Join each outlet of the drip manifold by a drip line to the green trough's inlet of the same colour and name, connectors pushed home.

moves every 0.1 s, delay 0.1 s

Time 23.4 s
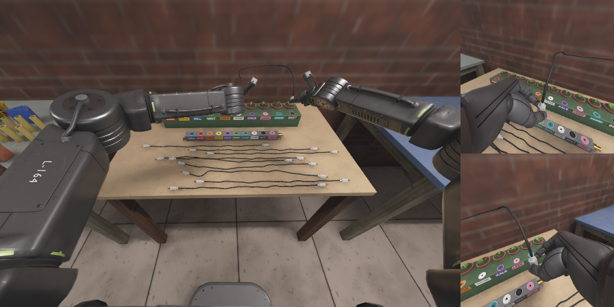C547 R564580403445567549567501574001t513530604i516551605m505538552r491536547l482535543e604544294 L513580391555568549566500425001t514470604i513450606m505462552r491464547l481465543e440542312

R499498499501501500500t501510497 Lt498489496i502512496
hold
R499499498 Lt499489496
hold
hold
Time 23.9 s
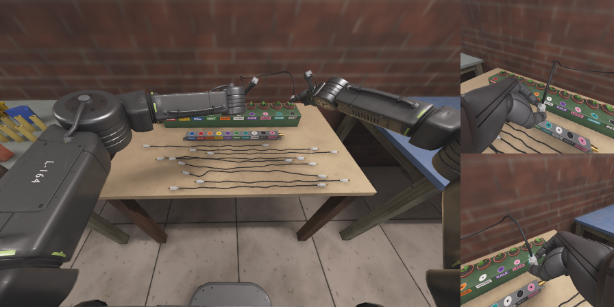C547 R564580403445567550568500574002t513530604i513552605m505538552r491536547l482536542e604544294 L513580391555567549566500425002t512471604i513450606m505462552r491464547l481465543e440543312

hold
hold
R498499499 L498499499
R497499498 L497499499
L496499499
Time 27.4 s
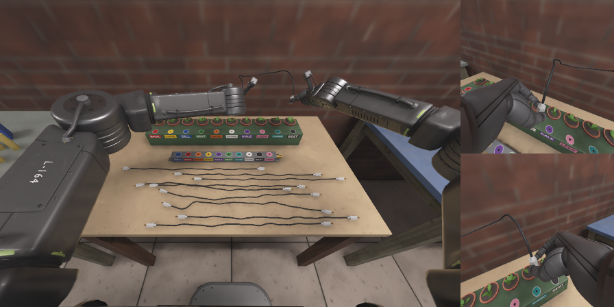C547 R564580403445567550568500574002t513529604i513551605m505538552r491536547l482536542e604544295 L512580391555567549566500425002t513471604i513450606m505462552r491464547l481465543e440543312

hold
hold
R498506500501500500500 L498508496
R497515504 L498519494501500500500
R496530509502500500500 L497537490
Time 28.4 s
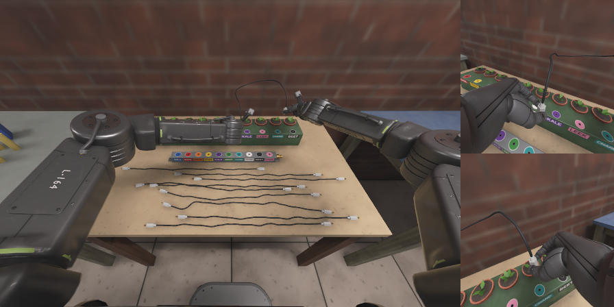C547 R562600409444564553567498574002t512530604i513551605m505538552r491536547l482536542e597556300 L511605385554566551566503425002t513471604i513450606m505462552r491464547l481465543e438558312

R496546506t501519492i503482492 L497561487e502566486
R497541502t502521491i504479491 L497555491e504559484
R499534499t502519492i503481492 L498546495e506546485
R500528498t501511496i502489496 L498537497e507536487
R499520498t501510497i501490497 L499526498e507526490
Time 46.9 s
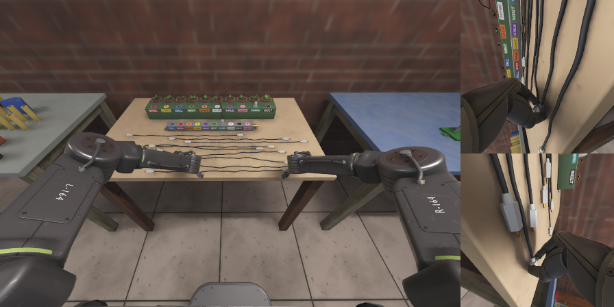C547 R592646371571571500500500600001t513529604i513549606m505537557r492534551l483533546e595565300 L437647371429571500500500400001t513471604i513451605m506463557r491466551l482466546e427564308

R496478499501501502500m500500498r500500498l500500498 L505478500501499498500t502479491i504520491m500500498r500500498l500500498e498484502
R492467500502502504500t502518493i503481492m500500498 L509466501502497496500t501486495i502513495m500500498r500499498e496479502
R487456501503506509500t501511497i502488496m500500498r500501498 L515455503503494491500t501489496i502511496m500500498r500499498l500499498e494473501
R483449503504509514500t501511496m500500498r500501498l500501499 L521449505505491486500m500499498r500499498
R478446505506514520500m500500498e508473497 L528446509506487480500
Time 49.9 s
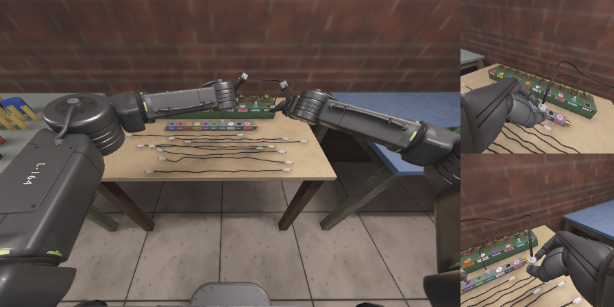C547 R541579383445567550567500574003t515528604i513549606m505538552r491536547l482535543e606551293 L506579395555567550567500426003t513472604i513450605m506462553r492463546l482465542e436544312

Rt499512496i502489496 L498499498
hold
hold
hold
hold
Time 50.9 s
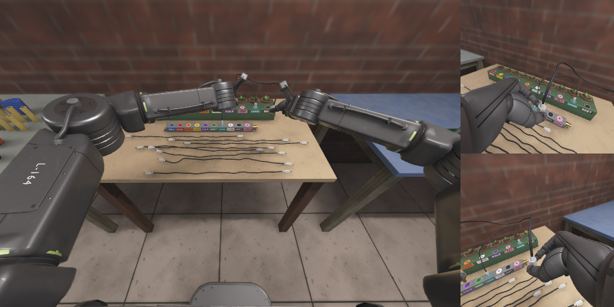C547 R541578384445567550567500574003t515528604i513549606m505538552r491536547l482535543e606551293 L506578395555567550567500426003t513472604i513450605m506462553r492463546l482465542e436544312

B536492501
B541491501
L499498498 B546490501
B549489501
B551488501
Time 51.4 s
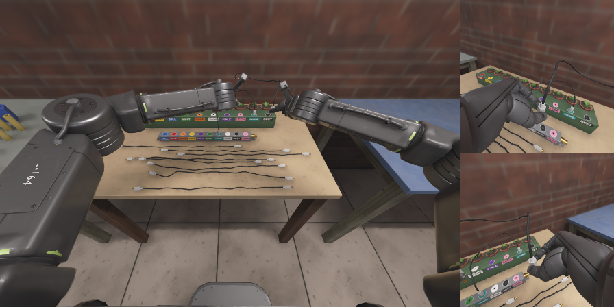C547 R541579383445567550567500574003t513528605i513550606m505538552r491536547l482535543e606551294 L506578395555567550567500426003t513472604i513450605m506462553r492463546l482465542e436544312

B551488502
L500499499 B550489502
B547489501
R498498497 B544490501
B539491501
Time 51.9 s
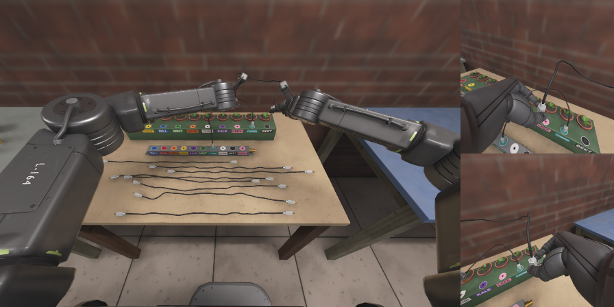C547 R541579383445567550567500574003t513528605i513550606m505538552r491536547l482535543e606551290 L506579394555567550567500426003t513472604i513450605m506462553r492463546l482465542e435544309

B533493501
B525494500
B517496500
B509498500
hold
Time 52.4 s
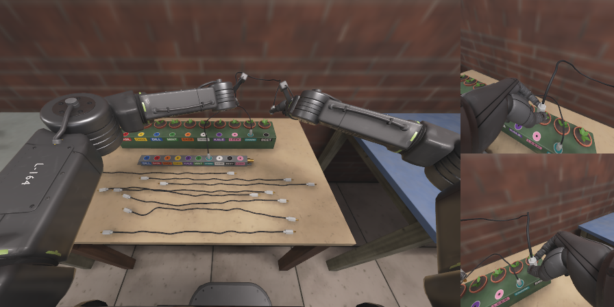C547 R541579382445567550567500574003t513528605i513550606m505538552r491536547l482535543e606551292 L506579394555567550567500426003t513472604i513450605m506462553r492463546l482465542e435544310

hold
hold
hold
hold
R494507499500498499500 L499506502
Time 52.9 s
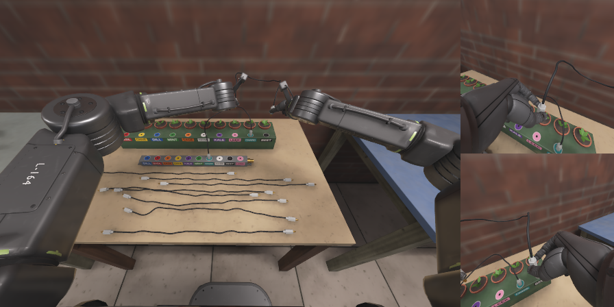C547 R541579383445567550567500574003t513528605i513550606m505538552r491536547l482535543e606551293 L506578395555567550567500426003t513472604i513450605m506462553r492463546l482465542e436544312

R488515496500495499500 L499513503501501500500
R478528493500491498500 L499526508501503500500
R470540492500488498500 L500537512502504500500
R464549491500486497500e486522510 L500545516502504500500e513527501
R461554491500485497500e483523511 L500548517502504500500t500486494i502513495e516527501
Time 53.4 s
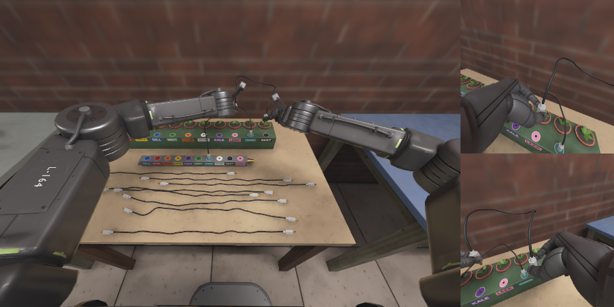C547 R533590381441568543558499582003t513528605i513550606m505538552r491536547l482535543e604557295 L506589399557566549564501424003t513472604i513450605m506462553r492463546l482465542e438551312

R460555490500484497500e481524511 L500548516502504500500t501483493i503516494
R460555489500484497500t499513495i502486495e478527511 L499548514502504500500t501481493i503518493
R462555489500485497500t500516494i503484494e477528510 L500545511502504500500t501479491i503521491
R466554491500486497500t500518492i503481492e477526509 L499542507t501477490i504523489
R475551493500490498500t501520492i504479491 L499538503i504524488
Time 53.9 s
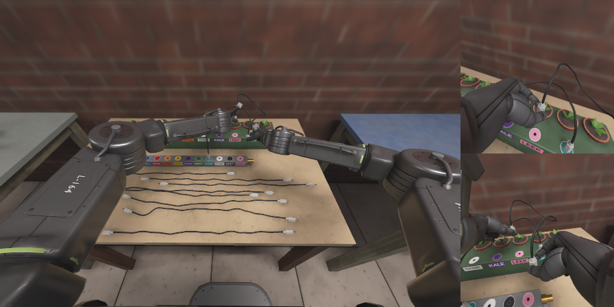C547 R519610377437571531541497591002t513529604i514550606m505538552r491536547l482535543e598565298 L506606404559565547560502420001t513470604i515450606m506462553r492463546l482465542e443559312

R485547495500494498500t502522491i500477489 L499534500t502480492i501521491
R493541496500497499500t508522490i497476487 L500528499t503487495i501513495
R497534497t510516494i501482492 L500522498t503489496i499510496
R499525498t510511497i501489496 L500516498i499511496
R499516499 L499510498t503489496
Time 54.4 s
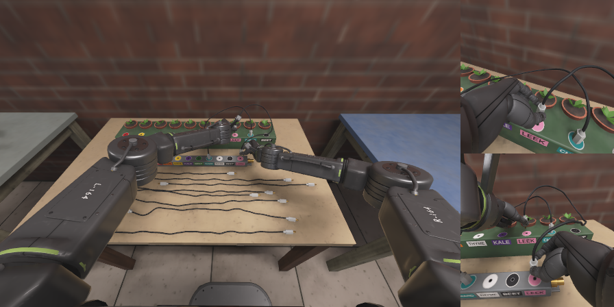C547 R514628376436572526534496594002t510528604i513549606m505538552r491536547l482535543e592575299 L506618405560565547560503420002t512471604i513450605m506462553r492463546l482465542e447568311

L499505498
Rt500513495
hold
hold
hold
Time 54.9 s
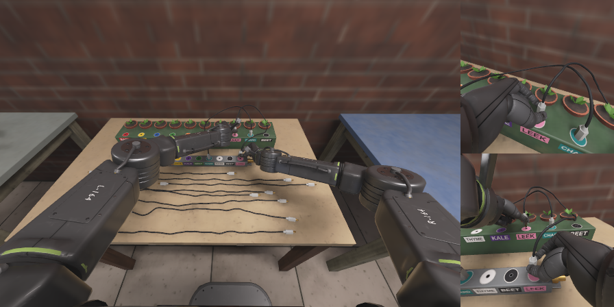C547 R514631376436572526534496594002t516529604i514549606m505538552r491536547l482535543e591578298 L506620405560565547560503420002t514471604i513449606m506462553r492463546l482465542e448570310

Rt499512496
L499499499
hold
R500499498501500498500 L499500498
R500499498502500494500 L499501498
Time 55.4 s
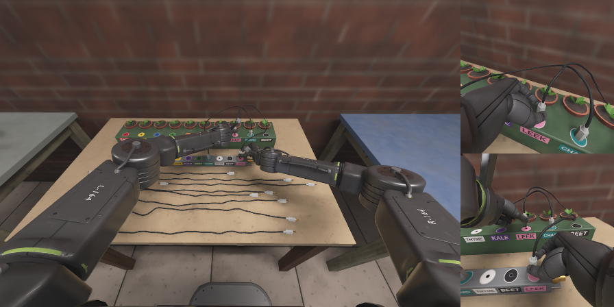C547 R514631376436572526534496594002t515529604i514549606m505538552r491536547l482535543e591578298 L506621405560565547560503420002t514471604i513449606m506462553r492463546l482465542e448570310

R500498497503500491500 L499502498
R500498497504500490500e495494505 L499503498
R500498497503500491500t498512496 L499504497
L499505496t500489497
R499499498501500497500
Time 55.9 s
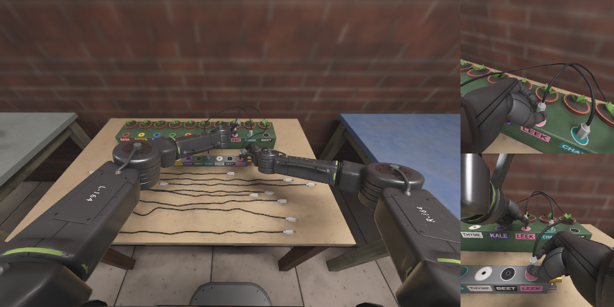C547 R515631376444577529534489594002t514529604i514549606m505538552r491536547l482535543e590576299 L506622405560565547560503420002t514471604i513449606m506462553r492463546l482465542e449570310

hold
hold
L500500498
hold
R500499499
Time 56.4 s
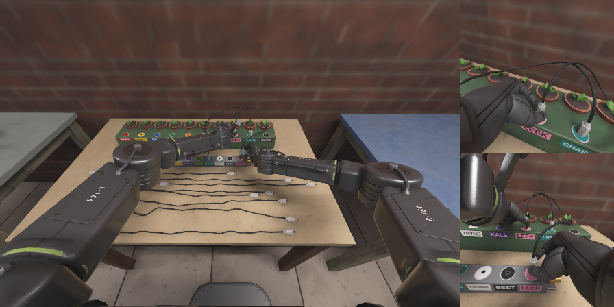C547 R514631375445578530533488594002t513529604i514550606m505538552r491536547l482535543e589576300 L506623404560565547560503420002t514471604i513449606m506462553r492463546l482465542e448571310

hold
hold
Lt499488496i502513496
R498500499 Lt500486494i503516494
Lt500483493i503518493
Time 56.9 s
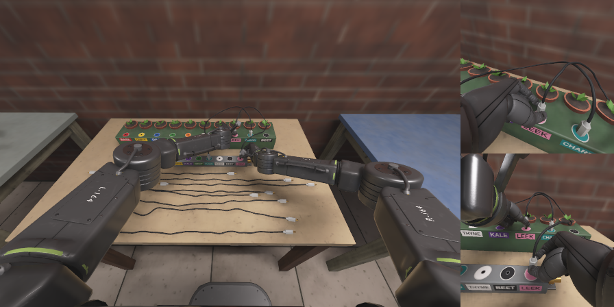C547 R515631375445578530533488594002t513529604i514550606m505538552r491536547l482535543e590576300 L506623404560565547560503420002t513471604i514450606m506462553r492463546l482465542e448571310

R498501499 Lt500486495i502515494
R499502499 Lt499490497i500512496
R500503499 Lt500490497
R500504499
R499504499 Lt501486495i503514495
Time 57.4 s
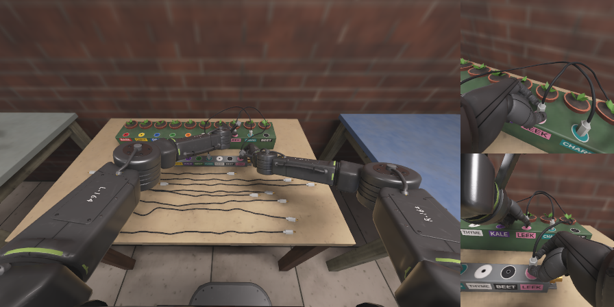C547 R514632375445578530533488594002t513529604i514550606m505538552r491536547l482535543e589577300 L506623404560565547560503420002t513471604i513450606m506462553r492463546l482465542e448571310

R499503499 Lt501484494i503516494
Lt501486495i502514495
Lt500489496i501511496
hold
hold
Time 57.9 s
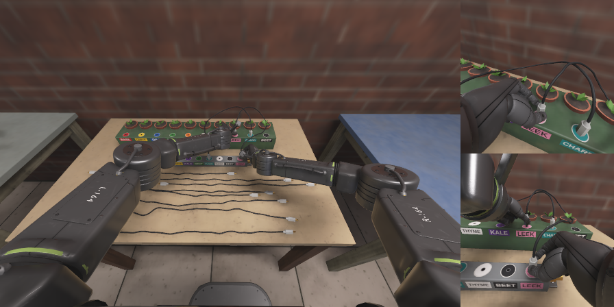C547 R514633376445578530533488594002t513529604i514550606m505538552r491536547l482535543e589577299 L506623404560565547560503420002t513471604i513450606m506462553r492463546l482465542e449571310

R499501500t501513496i502486495 L500501499t501487496i502513496
R499502500t501515495i502485494 L500502499t501486495i502514495
R499504499 L500504498i502515495
R499506499 L500506498t501483493i503518492
R499508499t501518493i503481492 L500508498t501480492i504521491
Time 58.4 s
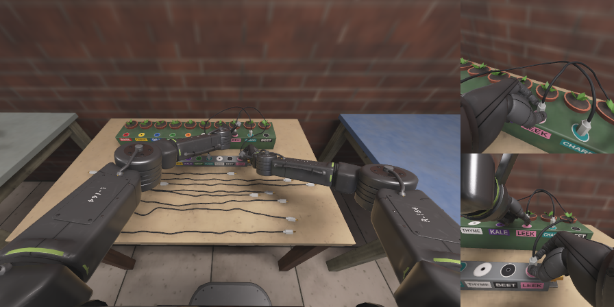C547 R514634376445578530533488594002t514529604i513549606m505538552r491536547l482535543e588578300 L506624404560565547560503420002t513470604i513450606m506462553r492463546l482465542e449572310

R499509499t501521491i504478490 L500509498t502478490i505524489
R499510499t501523490i502475488 L500511499t502475488i505526487
R498510500t501525488i499472485 L500511499t502472486i506529485
Rt503528486i504469483 Lt502472485i506530483
Rt503528485i506468482
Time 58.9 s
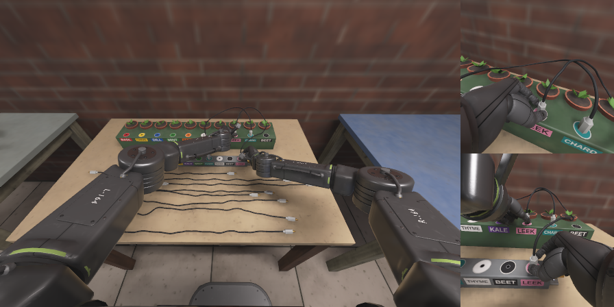C547 R514636376445578530533487593001t514531603i514550606m505538552r491536547l482535543e588580300 L506626405560565547560503420001t515469604i514450606m506462553r492463546l482465542e450573311

R499505500 L500505499
R499502500 L500502499
R499499500 L500499500
R499497500 L500497499
R500497500
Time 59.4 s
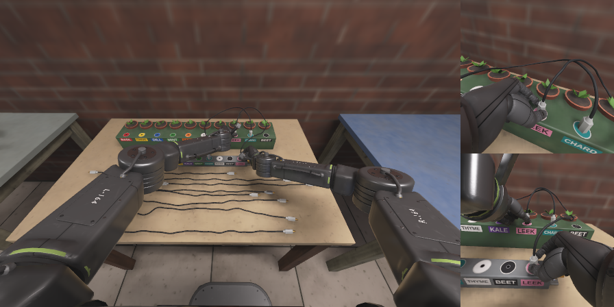C547 R514635376445578530533488594001t513531603i514550606m505538552r491536547l482535543e588579300 L506625405560565547560503420001t515469603i514450605m506462553r492463546l482465542e450573310

L500498499
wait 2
Rt503520492i504477490 Lt501481492i504522490
R499499499t501507498i501492498 L500500498t500493498i501508498
Rt500499500i500501500 Lt500501500i501500500
R499499499i500501500 L500499498i500499500
Rt500499499i500501499 Lt500501500i500499500
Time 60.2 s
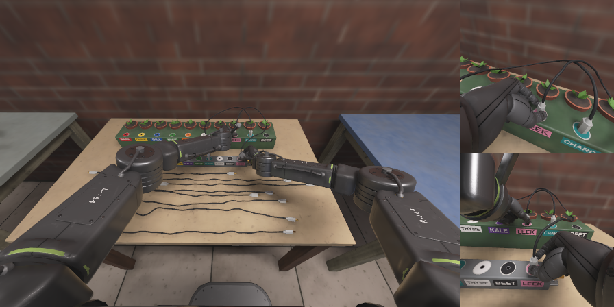C547 R514635376445578530533488594003t513529604i513551606m505538552r491536547l482535543e588579299 L507625404559565547560503420003t514471604i513449606m506462553r492463546l482465542e449573310

R500499499t500498500i500502500 Lt500502500i500498500
Rt501495500i500506499m500500501r500499501l500500501 Lt500506500i500495499m500500501r500501501l500500501
Rt501492501i500507500m500497503l501498502 Lt500507500i500494499m500500503r500503503l501502502
Rt500495501i499505500m500497505r500499505l500498504 Li499496500m500500505r500501504l500501503
Rm500499507r500499504l500499503 Lt499503500m500500505r500502504l501502505
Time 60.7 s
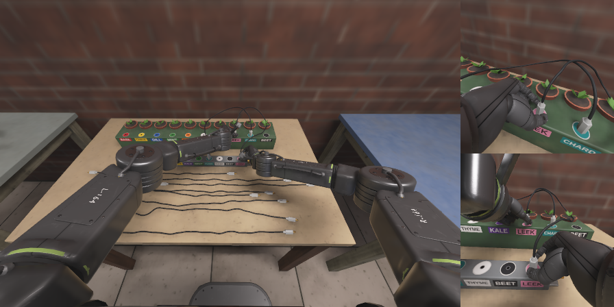C547 R514635375445578530533488594011t513523604i513557606m505537554r491535548l482534544e588579299 L507625404560565547560503420011t514476604i513443605m506462554r492465548l482465543e449573310

Rm500501506 Lm500500505r500501505
R501497498i500499500m500500502r501499503l501500501 L497497497t499501501m500500502l500500503
R503493496m500500502l501500501 L494493494m499500502r500499503l500500502e491493502
R508486494r500499502l500500501e510489499 L489485491499501500500r500500502e479486503
R512479490r500500502l500500501e516484498 L484476487499503501500l500500501e469479504
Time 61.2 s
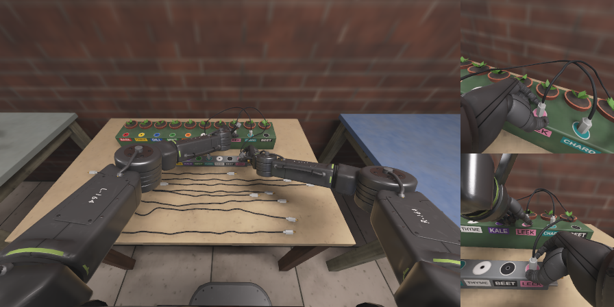C547 R514634375445578530533488594014t513520605i513558606m505536560r492533553l482533547e589579299 L506624404560565547560503420015t513480605i512441606m505463560r492466554l482467549e448572310

R515469485498499500500m500501501l500500501 L481462484497507504500m500500501
R516459480497498499500l500500501 L480448482495512508500
R516449473494498499500l500500502 L480435482493518512500e461438500
R515443469493497498500 L481427482491523515500m500501501
R515441467492496496500e527455489 L476431479490523518500
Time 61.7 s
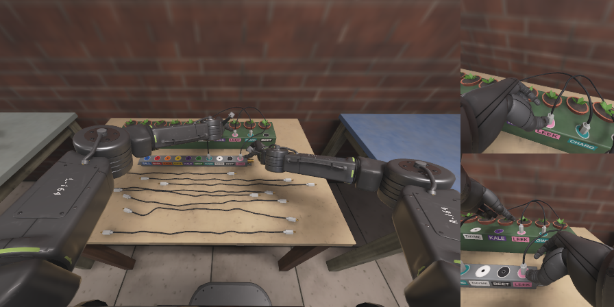C547 R521619368445580526532491594014t513520605i513558606m506537562r492533555l482533549e601566296 L499606398559573535549503413015t512480605i513441606m505463561r492467555l482467550e431552311

R515445468492496494500e523454489 L468441474490521520500
R518456472492495489500e516458491 L457460467491517523500
R521468477492495484500 L447478462493514525500
R525483484493494479500 L438493457494511527500
R529494489494494474500 L433502455495508528500e460479474
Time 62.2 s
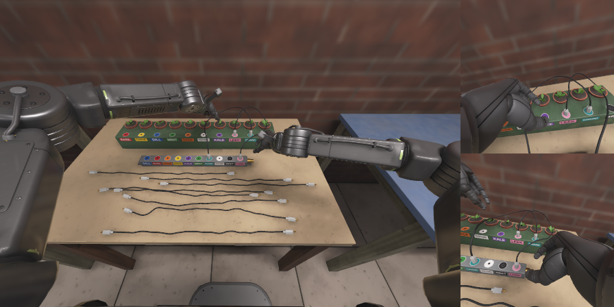C547 R527603358453587516527497596014t513520605i513558606m506537562r492533555l482533550e607553292 L486589388544589515527503404014t512480605i513441606m505464562r492467555l482467550e420535306

R531501493494493471500 L431507454495507528500e461481471
R532504494494493470500 L430509454495507529500e464484471
R532505495495493469500 L429512457495507529500e465491471
R532506494495493469500 L428515461495506529500e465504473
R531507494495494469500e489479507 L426520467495506529500e465515474
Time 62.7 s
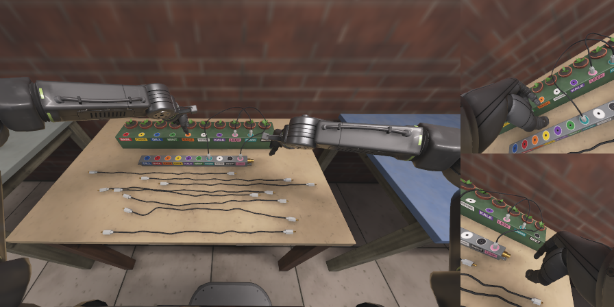C547 R541603355487599507517496598014t513520605i513558606m506537562r492533555l482533550e608545292 L458592370509599506515505401014t512480605i513441606m505464562r492467555l482467550e404528294

R532507494495494469500e487477508 L425523472495506529500e467521475
R532508495496494469500e484473509 L424526476496506529500e470522475
R532507495496494470500e484476509 L424526478496506529500e473523475
R530507495496494472500e484483509 L429526479496506527500
R527506495496495475500e485485508 L437523481496505524500
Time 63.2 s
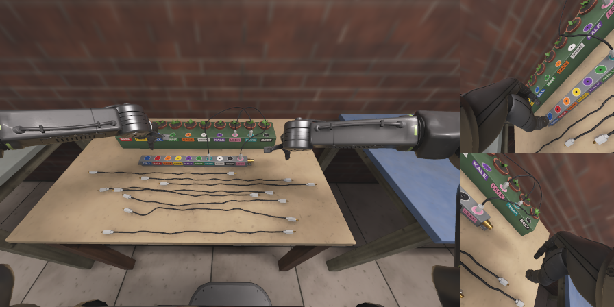C547 R555606353528596501506497600014t513520605i513558606m506537562r492533555l482533550e604537295 L428601359471596502505503400014t512480605i513441606m505464562r492467555l482467550e391535283

R522505496497496480500e485487507 L452518485497504519500e485515484
R516503497498497486500e487488506 L466512490498502514500e490515489
R509501498499498492500 L481506494
R504500499499499496500
R502500499 L497500498
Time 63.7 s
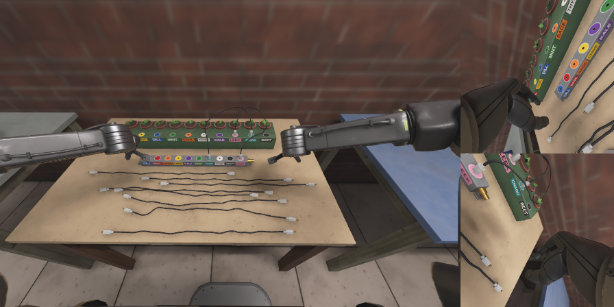C547 R563608352552586500500499600014t513520605i513558606m506537562r492533555l482533550e599531297 L408608354448586500500500400014t512480605i513441606m505464562r492467555l482467550e385541276

hold
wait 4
L502499499
hold
L502499499
hold
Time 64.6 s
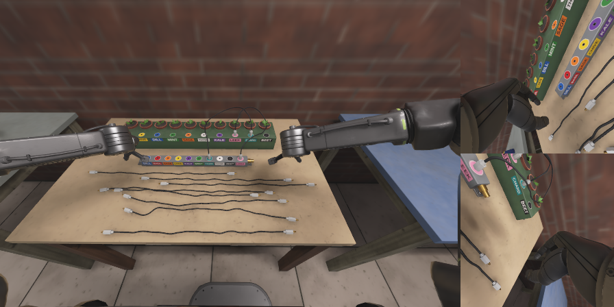C547 R564608352553585500500500600014t513520605i513558606m506537562r492533555l482533550e598531297 L408608353447585500500500400014t512480605i513441606m505464562r492467555l482467550e385542276

hold
hold
R500505499500500499500 L501505499500501501500
R500513499500500497500 L501513499501501503500
R500527499500500494500 L502527499501500506500
R500540499501500492500 L502540499501500508500
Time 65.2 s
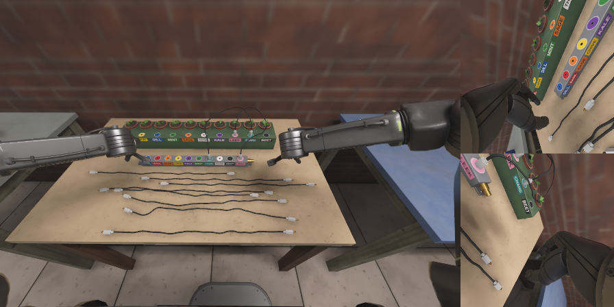C547 R564611352555583500500500600014t513520605i513558606m506537562r492533555l482533550e597533299 L408612354445584500499500400014t512480605i513441606m505464562r492467555l482467550e386543278

R500551499501501490500e473529522 L503550499500500510500
R500556499500500489500e468536523 L503556499500501511500
R499557499500500489500e464536522 L503557498501501512500
R499554499500500490500e466536518 L503554498501501511500e526528528
R499544498501500492500e470530514 L503543498501501509500e522523522
